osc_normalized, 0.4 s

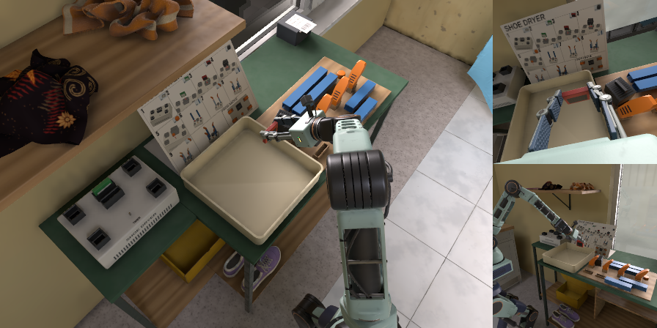R 547 -355 198, 78 0 -62, 0 -100 0, 58. Base. Camera 148 240 1095, 35 -41 -84, -76 -65 0

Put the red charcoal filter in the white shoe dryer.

[0.262, 0.527, 0.001, 0.000, 0.000, 0.000, 0.31, 0.000, 0.000, 0.000]
